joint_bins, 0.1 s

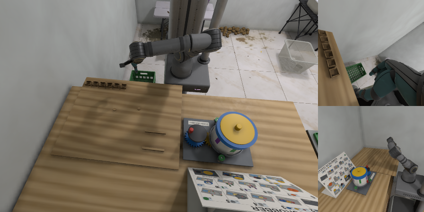R joints -38 45 -105 111 6 81 86, 220 -265 1005, 0 0 -100, -93 -37 0, 29, tips 13 11 104, 13 68 106, 5 37 62. Torso joints 479. Base. Camera 830 -87 1621, -53 -4 -85, -8 100 0

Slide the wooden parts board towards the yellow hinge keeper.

153 134 145 116 136 132 137 93 128 128 128 128 128 128 128 128 128 128 128 128 128
